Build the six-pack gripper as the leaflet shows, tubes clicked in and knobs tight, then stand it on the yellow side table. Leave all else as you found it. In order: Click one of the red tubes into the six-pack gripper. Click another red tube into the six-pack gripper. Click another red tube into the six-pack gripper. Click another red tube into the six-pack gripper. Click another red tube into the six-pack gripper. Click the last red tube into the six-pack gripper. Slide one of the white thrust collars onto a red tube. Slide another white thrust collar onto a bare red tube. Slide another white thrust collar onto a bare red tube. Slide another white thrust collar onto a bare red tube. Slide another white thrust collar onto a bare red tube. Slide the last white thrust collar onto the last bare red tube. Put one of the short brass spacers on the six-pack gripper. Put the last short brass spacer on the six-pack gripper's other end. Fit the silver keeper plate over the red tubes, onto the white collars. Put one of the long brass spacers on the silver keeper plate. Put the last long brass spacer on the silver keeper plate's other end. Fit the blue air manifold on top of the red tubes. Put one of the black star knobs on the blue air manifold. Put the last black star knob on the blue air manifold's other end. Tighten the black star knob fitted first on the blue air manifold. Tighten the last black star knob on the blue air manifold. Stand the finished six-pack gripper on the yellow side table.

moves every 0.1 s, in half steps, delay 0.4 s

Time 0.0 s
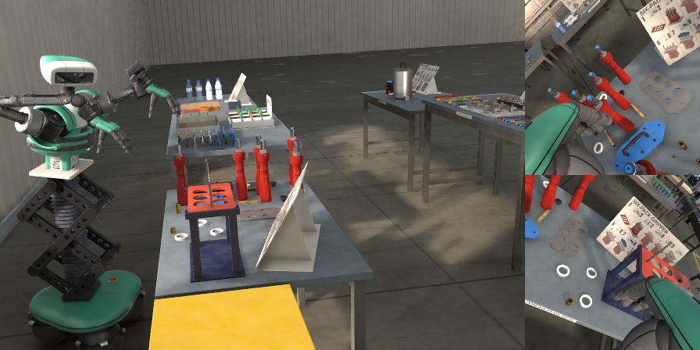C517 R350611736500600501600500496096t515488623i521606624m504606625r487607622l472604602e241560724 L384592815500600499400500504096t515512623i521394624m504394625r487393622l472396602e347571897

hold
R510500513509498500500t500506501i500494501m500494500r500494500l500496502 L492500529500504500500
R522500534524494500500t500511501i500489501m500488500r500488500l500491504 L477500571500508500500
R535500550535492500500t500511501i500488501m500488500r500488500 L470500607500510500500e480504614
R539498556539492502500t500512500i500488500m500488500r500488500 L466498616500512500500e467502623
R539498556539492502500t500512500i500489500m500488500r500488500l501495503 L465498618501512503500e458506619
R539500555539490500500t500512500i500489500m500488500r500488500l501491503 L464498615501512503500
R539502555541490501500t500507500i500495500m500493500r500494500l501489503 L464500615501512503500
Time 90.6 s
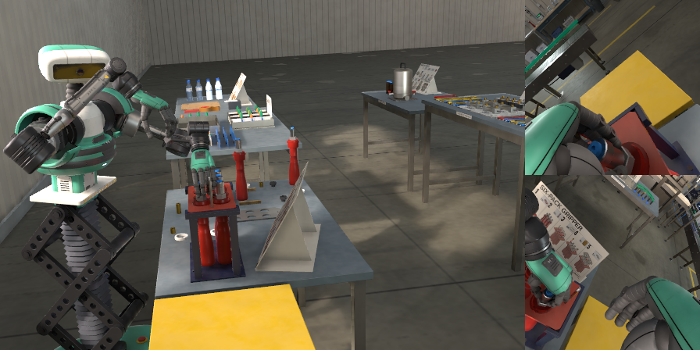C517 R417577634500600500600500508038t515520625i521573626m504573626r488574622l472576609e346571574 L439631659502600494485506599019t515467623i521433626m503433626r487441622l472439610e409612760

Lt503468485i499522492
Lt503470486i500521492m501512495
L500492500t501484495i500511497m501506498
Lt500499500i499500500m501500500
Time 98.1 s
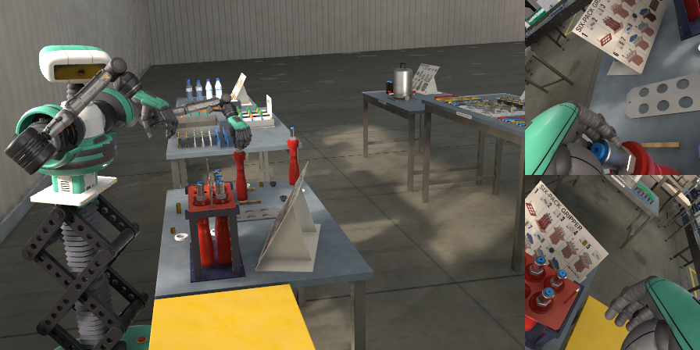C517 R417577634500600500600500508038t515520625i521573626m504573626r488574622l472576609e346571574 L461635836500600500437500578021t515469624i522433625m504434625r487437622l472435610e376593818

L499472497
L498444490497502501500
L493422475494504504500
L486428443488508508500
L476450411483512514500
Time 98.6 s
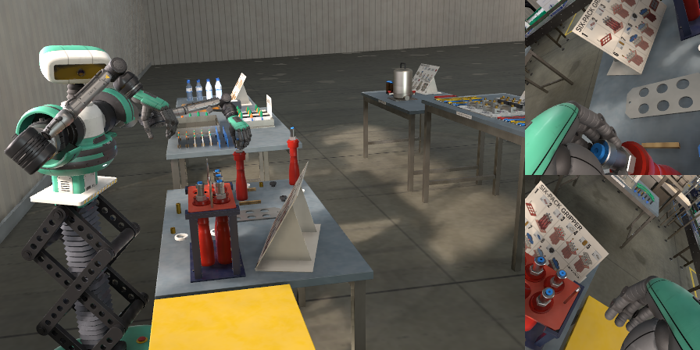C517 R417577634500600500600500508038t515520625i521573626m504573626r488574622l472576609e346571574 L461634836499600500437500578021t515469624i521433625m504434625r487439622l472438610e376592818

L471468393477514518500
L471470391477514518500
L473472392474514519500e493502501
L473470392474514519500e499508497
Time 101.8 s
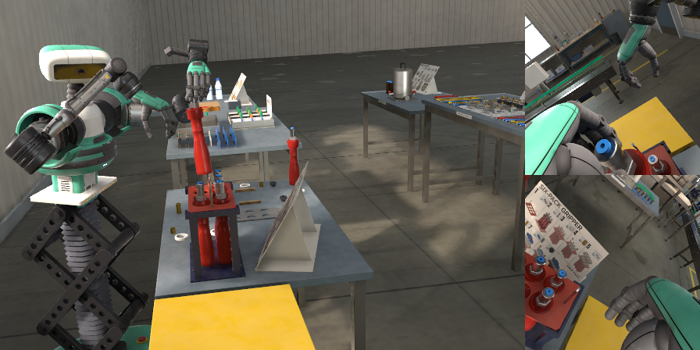C517 R417577634500600500600500508038t515520625i521573626m504573626r488574622l472576609e346571574 L435559692495597476484523596021t513470624i521434625m504435625r487439622l472438610e414580779

hold
L500494500490502507500e497506507
L501494503482504512500
L504506506475504517500
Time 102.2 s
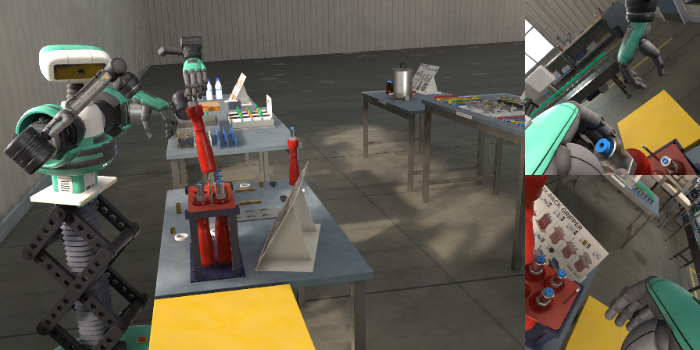C517 R417577634500600500600500508038t515520625i521573626m504573626r488574622l472576609e346571574 L435557688504597478485522596021t514470624i521434625m504435625r487439622l472438610e415577776

L504522506475504517500
L504538502482502512500
L503548497
L500554496
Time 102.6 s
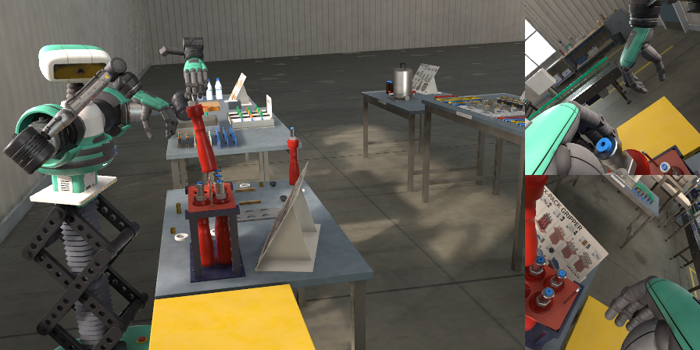C517 R417577634500600500600500508038t515520625i521573626m504573626r488574622l472576609e346571574 L435557688499596472485527595021t514470624i521434625m504435625r487439622l472438610e414579777

L498550495
L499540497
L499526497
L500514500
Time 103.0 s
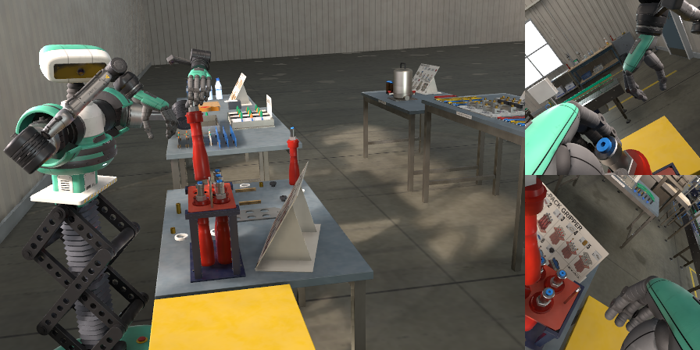C517 R417577634500600500600500508038t515520625i521573626m504573626r488574622l472576609e346571574 L436565688491592461484538591021t514470624i521434625m504435625r487439622l472438610e411591781

hold
hold
hold
L490494498
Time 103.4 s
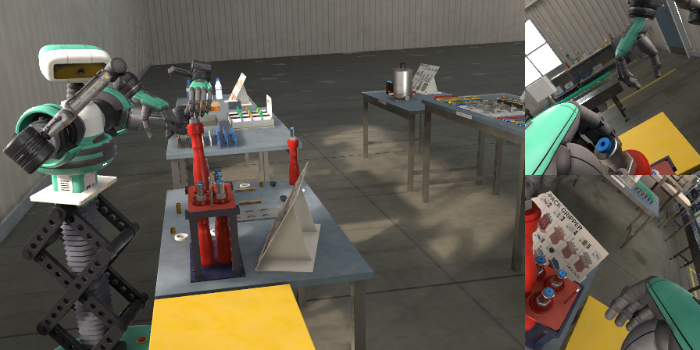C517 R417577634500600500600500508038t515520625i521573626m504573626r488574622l472576609e346571574 L436573687491592461484537591021t514470624i521434625m504435625r487439622l472438610e410594783

L483492495
L478492495
L480494496
L486494496
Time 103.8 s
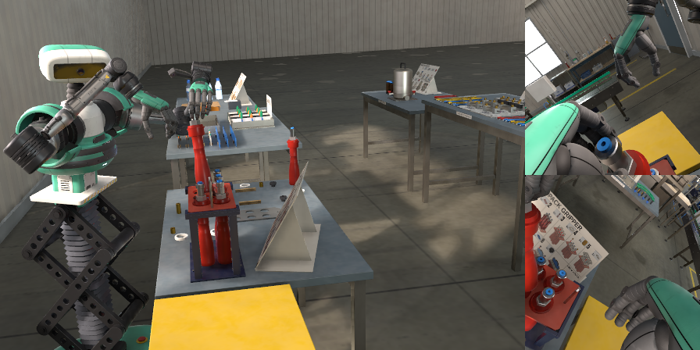C517 R417577634500600500600500508038t515520625i521573626m504573626r488574622l472576609e346571574 L436573687491592461484537591021t514470624i521434625m504435625r487439622l472438610e409594783

hold
hold
L499498502
hold
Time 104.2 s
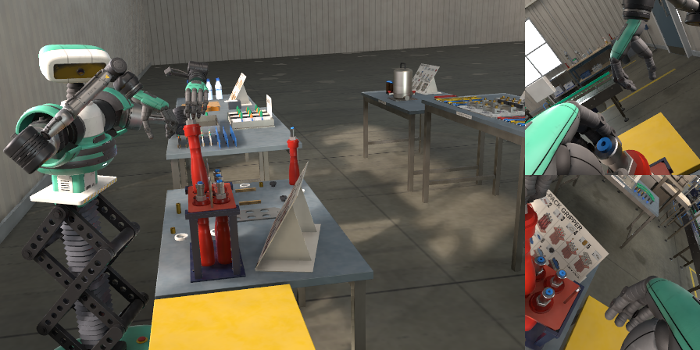C517 R417577634500600500600500508038t515520625i521573626m504573626r488574622l472576609e346571574 L432573686492592461484537592021t514470624i521434625m504435625r487439622l472438610e409594783

L501504503498502499500
L502514505496502498500
L503522508496500500500
L502522510
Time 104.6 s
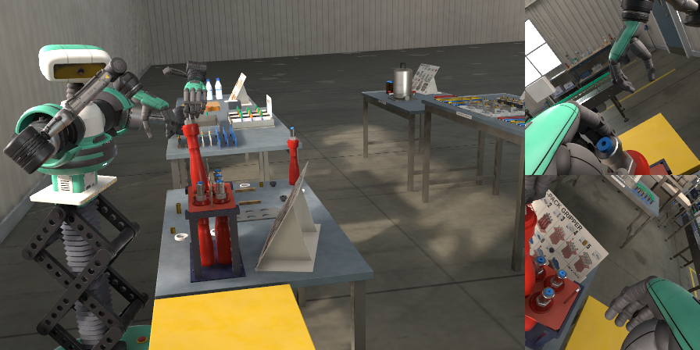C517 R417577634500600500600500508038t515520625i521573626m504573626r488574622l472576609e346571574 L432572686491592461484537591021t514470624i521434625m504435625r487439622l472438610e410594783

L497516512
L493508516
L493504512502500501500
L500504500506500501500
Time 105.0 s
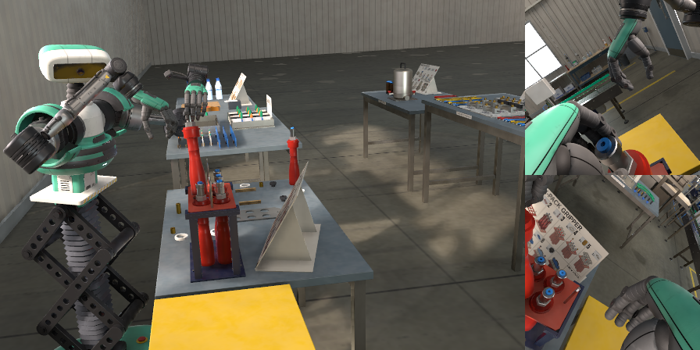C517 R417577634500600500600500508038t515520625i521573626m504573626r488574622l472576609e346571574 L432576687491591460485539591021t514470624i521434625m504435625r487439622l472438610e408597785

L507506484510500502500
L509508474511500505500
L508508477509500504500
L503502488
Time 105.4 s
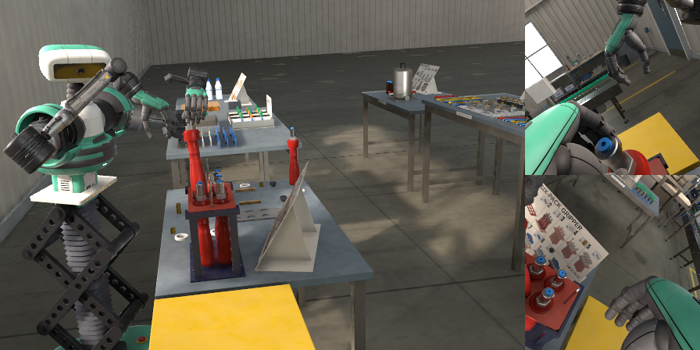C517 R417577634500600500600500508038t515520625i521573626m504573626r488574622l472576609e346571574 L431578689491591460485538591021t514470624i521434625m504435625r487439622l472438610e407598787

L501498498t504477492m500507497
hold
hold
L505506485513500495500
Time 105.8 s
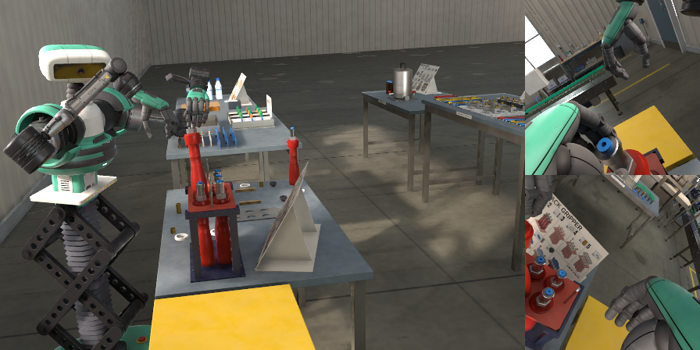C517 R417577634500600500600500508038t515520625i521573626m504573626r488574622l472576609e346571574 L433580685489594467484532594021t514470624i521434625m504435625r487439622l472438610e409596782

L510518467526500492500
L510528457533500489500
L510536458533500489500
L508542466532500488500
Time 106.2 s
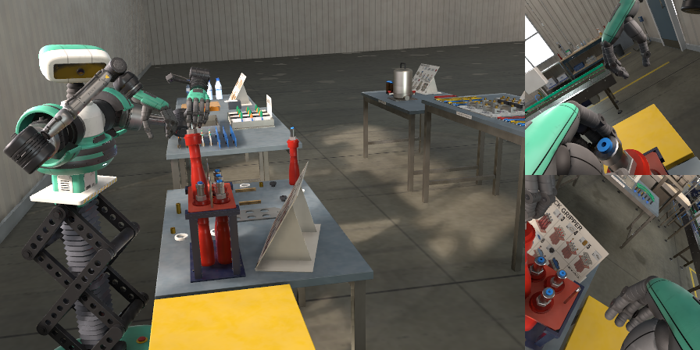C517 R417577634500600500600500508038t515520625i521573626m504573626r488574622l472576609e346571574 L433580685489594467484531594021t515470624i521434625m504436625r487439622l472438610e410595781

L509552475529500489500e513478471
L505574485519498491500
L502594490
L499606497503500499500
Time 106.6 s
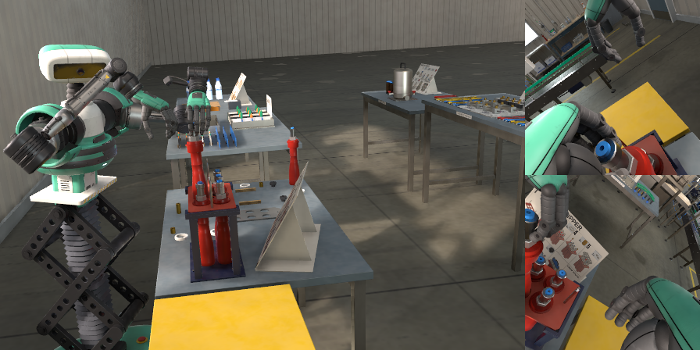C517 R417577634500600500600500508038t515520625i521573626m504573626r488574622l472576609e346571574 L436587678495599488486511598020t516471624i521435625m504436625r487439622l472438610e415589771

L499604502
L499590502
L498570499
L498538499
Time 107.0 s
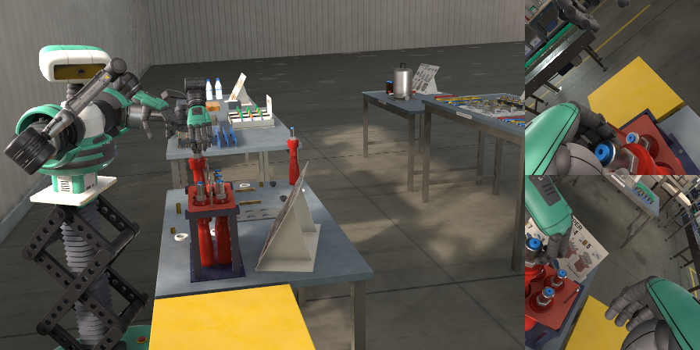C517 R417577634500600500600500508038t515520625i521573626m504573626r488574622l472576609e346571574 L437603675500600499485501599020t516471624i521435624m504437625r487439622l472438610e414594771

hold
hold
Lt501477492m501505498
hold
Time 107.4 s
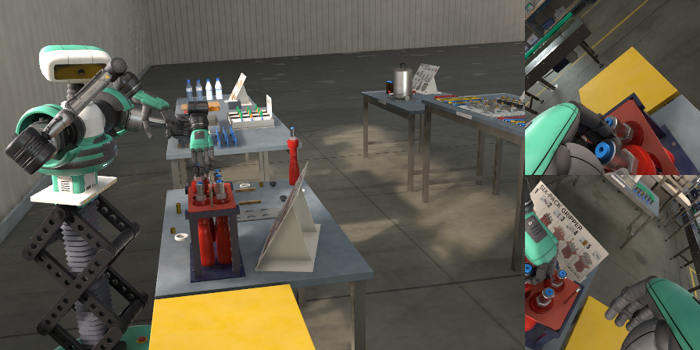C517 R417577634500600500600500508038t515520625i521573626m504573626r488574622l472576609e346571574 L437621675500600500486500599020t516471624i521434625m504437625r487439622l472438610e411601774

L501500498
L503508493
L504516491
L502518495
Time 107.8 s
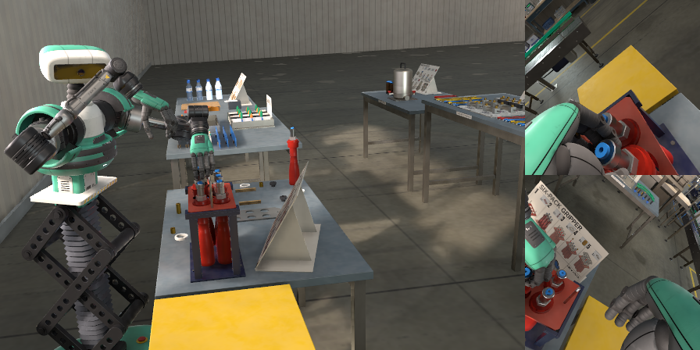C517 R417577634500600500600500508038t515520625i521573626m504573626r488574622l472576609e346571574 L437621675500600500485500599020t515471624i521435625m504436625r487439622l472438610e411601774

L501512498
hold
hold
L502510501
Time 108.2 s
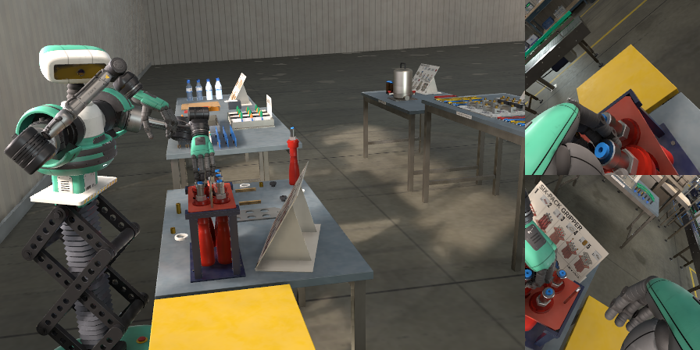C517 R417577634500600500600500508038t515520625i521573626m504573626r488574622l472576609e346571574 L438624674499600500485500599020t515470624i521435625m504436625r487439622l472438610e411602773

hold
L502508501
L502500501
L502490501
L500490500
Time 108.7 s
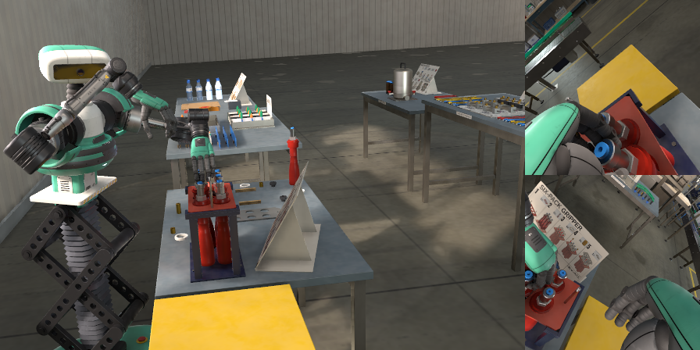C517 R417577634500600500600500508038t515520625i521573626m504573626r488574622l472576609e346571574 L438624673500600499485501599020t516470624i521434625m504436625r487439622l472438610e411602773

L500490500
hold
hold
hold
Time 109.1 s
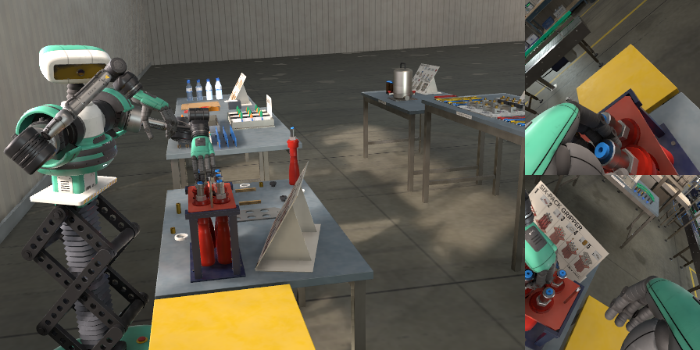C517 R417577634500600500600500508038t515520625i521573626m504573626r488574622l472576609e346571574 L438623674500600500485500599020t515470624i521434625m504436625r487439622l472438610e411602773

L500504500
L500508500
L498512499
L498512499
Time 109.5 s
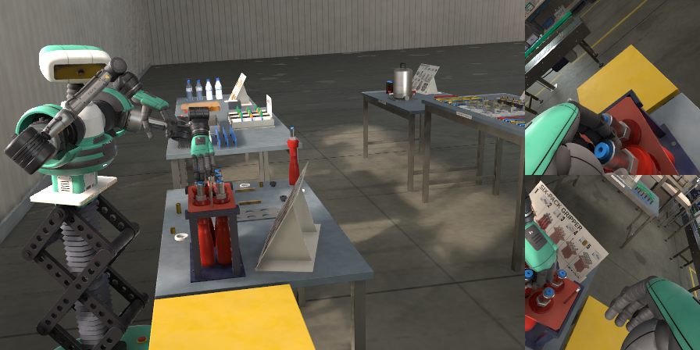C517 R417577634500600500600500508038t515520625i521573626m504573626r488574622l472576609e346571574 L438623674500600500485500599020t515470624i521434625m504436625r487439622l472438610e411602773

hold
hold
hold
L501500503
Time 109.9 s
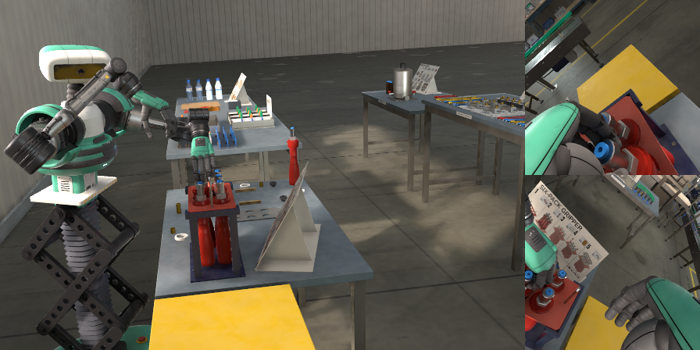C517 R417577634500600500600500508038t515520625i521573626m504573626r488574622l472576609e346571574 L438624673500600499485501599020t515470624i521434625m504436625r487439622l472438610e411602773

L499492502
L500490500
hold
hold
hold
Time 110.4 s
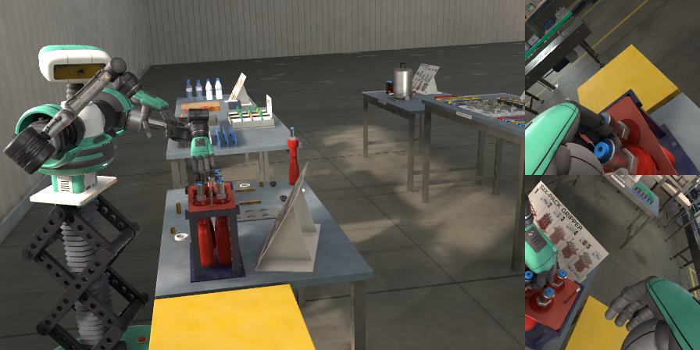C517 R417577634500600500600500508038t515520625i521573626m504573626r488574622l472576609e346571574 L438624673500600500485500599020t515470624i521434625m504436625r487439622l472438610e411602773

hold
L497500501
L496506500
L496510500
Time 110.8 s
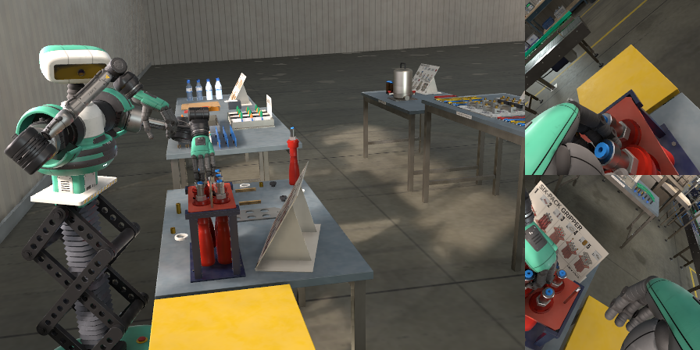C517 R417577634500600500600500508038t515520625i521573626m504573626r488574622l472576609e346571574 L438623673500600500485500599020t515470624i521434625m504436625r487439622l472438610e411602772

L497510501
L497506501
hold
hold
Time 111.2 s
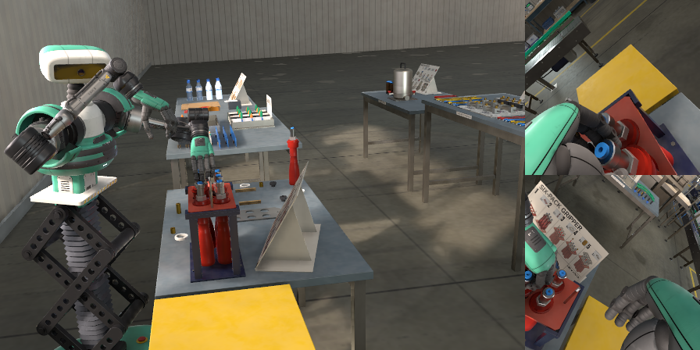C517 R417577634500600500600500508038t515520625i521573626m504573626r488574622l472576609e346571574 L437624673500600500485500599020t515470624i521434625m504436625r487439622l472438610e411602773

L500498500
hold
L500506500t505467485i499519493m500509496
L500520500t505463482i499522492m500510495
L500530500t505462482i499523492m500512495r500502500l500501500
L499530502m501512495
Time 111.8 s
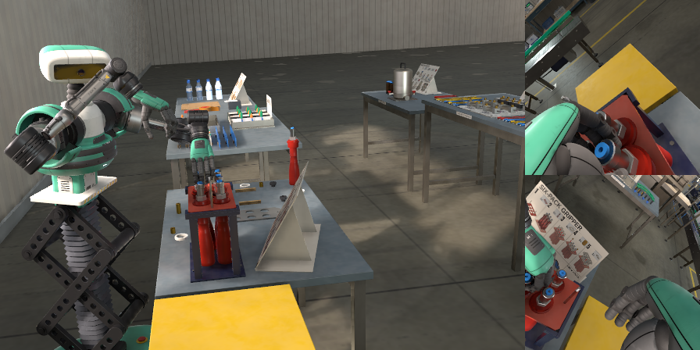C517 R417577634500600500600500508038t515520625i521573626m504573626r488574622l472576609e346571574 L437625673500600500485500599020t515470624i521434625m504436625r487439622l472438610e411603773

L497528501i498524491
L496534498m501510496
L495536496t505463482i499520493
L497536497
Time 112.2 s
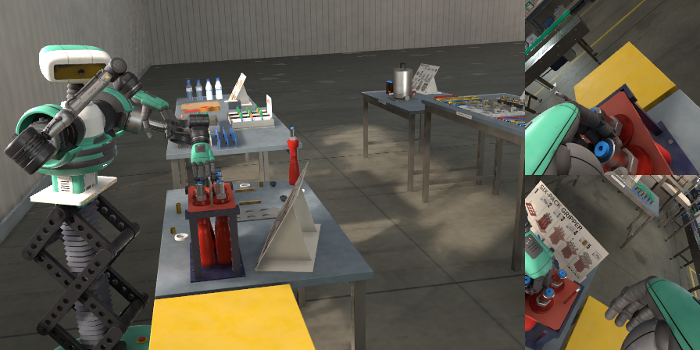C517 R417577634500600500600500508038t515520625i521573626m504573626r488574622l472576609e346571574 L437629674500600500485500599019t515470624i522435625m504437625r487440622l472438610e410605773

hold
Lt506461482
L495522496t506460481i499520493e500500500
L495500496e505490498
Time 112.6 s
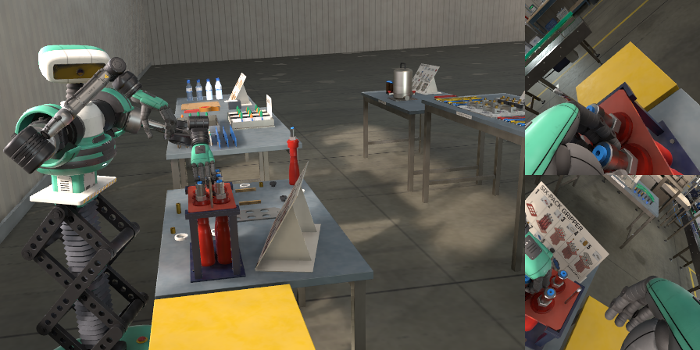C517 R417577635501600500600499508038t515520625i521573626m504573626r488574622l472576609e346571574 L438630674501600498485502599019t514471624i521436624m504438624r487441622l472439610e409606774

L496490494
hold
L493492495t505462482i498519493
Lt504464484i498518494m500508497
Lt504465485i498517494
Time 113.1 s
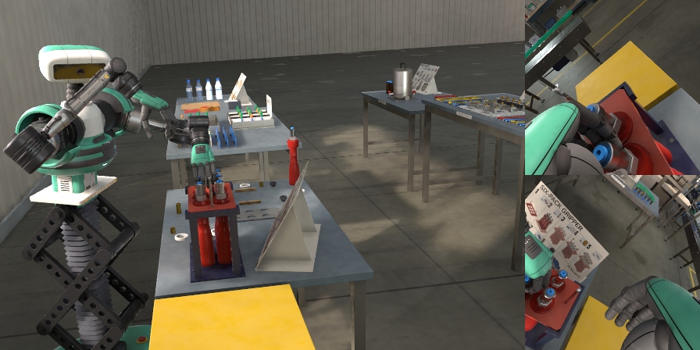C517 R417577634500600500600500508038t515520625i521573626m504573626r488574622l472576609e346571574 L438630674500600500485500599019t514471624i522436624m504437624r487441622l472439610e410604774

L495494496t503474491i499513496m500506498
Lt501491498i500505499m500502499
Lt501500500i501500500m501500500r500499500l500499500
Lt501501500i501499500m501499500r500498500l500498500
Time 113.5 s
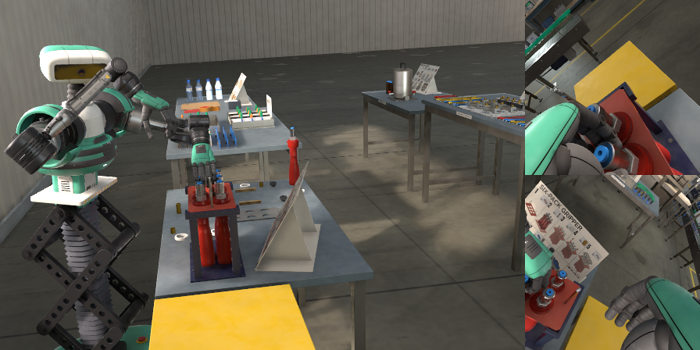C517 R417577634500600500600500508038t515520625i521573626m504573626r488574622l472576609e346571574 L437630674500600500485500599020t514471624i521435625m504437625r487441622l472439610e410604774

Lt501501499i500498500m501498500r500497500l500497500
Lt501501499i500497500m500497500r500497500l500497500
Lt501505499i500494500m500493500r500493500l500493500
Lt501508500i500492500m500489500r500488500l500488500
Lt500506500i500494500m500487500
Lt500502500i500498500m500489500
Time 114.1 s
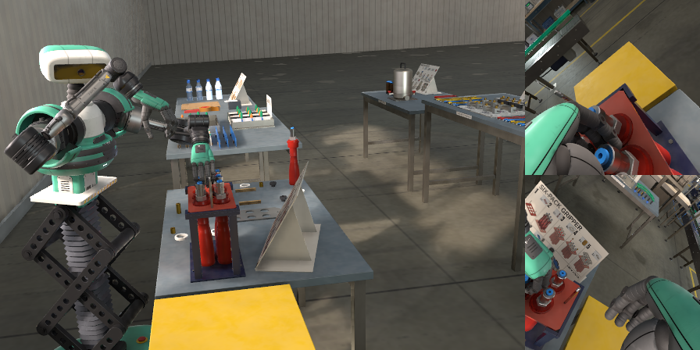C517 R417577634500600500600500508038t515520625i521573626m504573626r488574622l472576609e346571574 L437629674500600500485500599025t514475624i521434625m505436625r487439622l472436610e410604774

L497498497t500499500m499490500
L498478495m500491501
L498456495
L498432495
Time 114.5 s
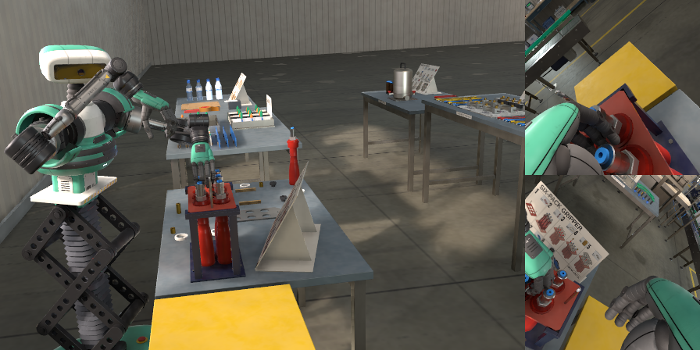C517 R417577634500600500600500508038t515520625i521573626m504573626r488574622l472576609e346571574 L437629674500600500485500599039t515481624i521426625m504429624r487427622l472425610e410604774

L499420497m500498501
L500410500m500503500
L499416502m500507500
L499446502
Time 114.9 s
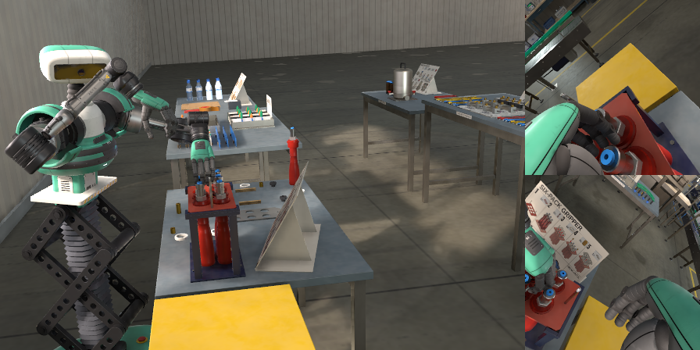C517 R417577634500600500600500508038t515520625i521573626m504573626r488574622l472576609e346571574 L437624674500600500485500599041t515480624i521427625m504421625r487426622l472424610e412601773

L500478500
Lm500502500
hold
hold
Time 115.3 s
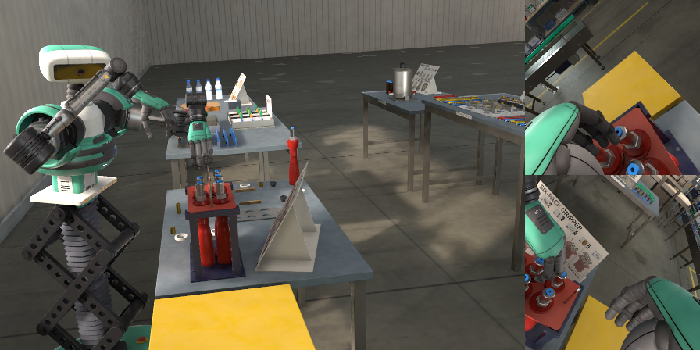C517 R417577634500600500600500508038t515520625i521573626m504573626r488574622l472576609e346571574 L437607674500600500485500599040t515480624i521427625m504424625r487426622l472424610e414594770

hold
L500500500
B500498501
B499496502
B499492503
B498489503
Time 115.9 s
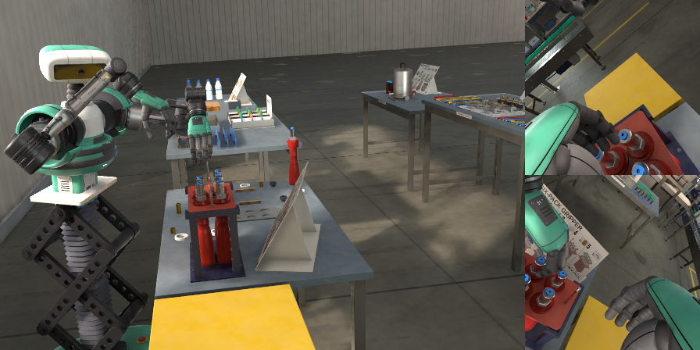C517 R417577634500600500600500508038t515520625i521573626m504573626r488574622l472576609e346571574 L437606673500600500485500599038t515480624i521427625m504427625r487426622l472424610e414594770

B498486505
B497483506
B497479507
B496476508
